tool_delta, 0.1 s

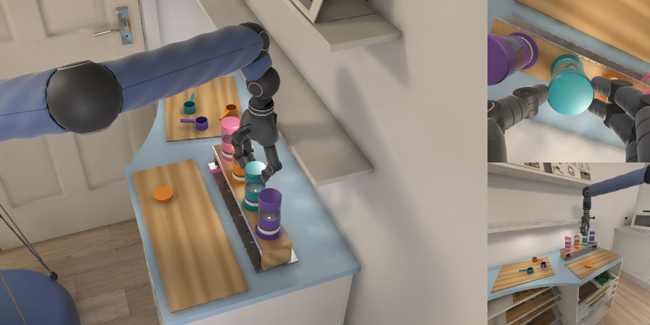R 23 942 1046, -5 100 2, -62 -5 78, 48, tips 0 -35 176, 15 36 178, -15 35 178. Camera 1152, -1 66 75, 100 1 0

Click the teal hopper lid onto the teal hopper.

R500499503500500500485t500528491i500478494m500478494
